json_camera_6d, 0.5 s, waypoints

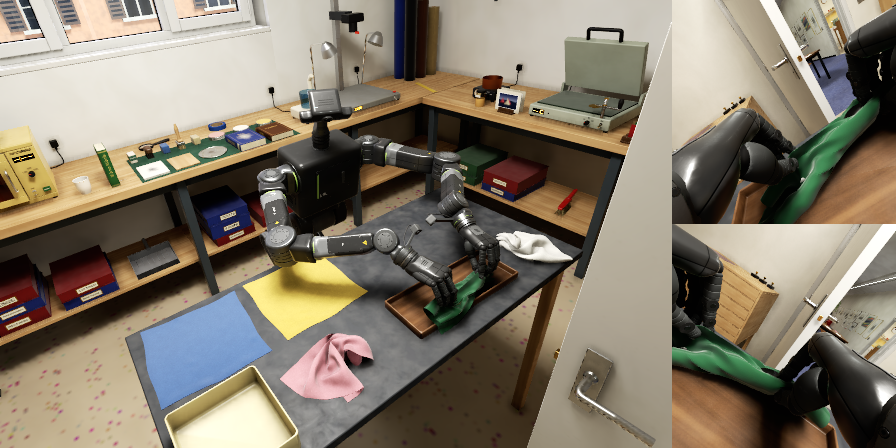R 304 194 1070, 48 84 26, 58 -9 -81, 5, tips 8 29 125, 18 45 124, 5 53 126, -13 47 122, -27 49 109. L 416 139 1136, 17 98 8, -38 -1 93, 0, tips 19 -35 125, 25 -52 126, 4 -45 124, -13 -47 122, -27 -49 110. Base. Camera 823, -8 -84 -54
{"right": {"position": [0.304, 0.194, 1.070], "rotation": [0.652, -0.538, 0.534, 0.585, -0.090, -0.806], "gripper": 0.005, "thumb": [0.008, 0.029, 0.125], "index": [0.018, 0.045, 0.124], "middle": [0.005, 0.053, 0.126], "ring": [-0.013, 0.047, 0.122], "little": [-0.027, 0.049, 0.109]}, "left": {"position": [0.416, 0.139, 1.136], "rotation": [-0.911, 0.184, -0.368, -0.376, -0.010, 0.927], "gripper": 0.000, "thumb": [0.019, -0.035, 0.125], "index": [0.025, -0.052, 0.126], "middle": [0.004, -0.045, 0.124], "ring": [-0.013, -0.047, 0.122], "little": [-0.027, -0.049, 0.110]}, "base": [0.000, 0.000, 0.000]}

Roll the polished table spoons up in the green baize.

{"right": {"position": [0.298, 0.199, 1.083], "rotation": [0.675, -0.568, 0.471, 0.669, 0.202, -0.715], "gripper": 0.000, "thumb": [0.017, 0.055, 0.116], "index": [0.019, 0.036, 0.120], "middle": [0.004, 0.044, 0.122], "ring": [-0.013, 0.047, 0.122], "little": [-0.028, 0.049, 0.109]}, "left": {"position": [0.410, 0.142, 1.147], "rotation": [-0.892, 0.149, -0.426, -0.452, -0.301, 0.840], "gripper": 0.000, "thumb": [0.018, -0.060, 0.116], "index": [0.020, -0.037, 0.120], "middle": [0.005, -0.042, 0.122], "ring": [-0.013, -0.047, 0.122], "little": [-0.027, -0.049, 0.110]}, "base": [-0.001, 0.000, 0.000]}
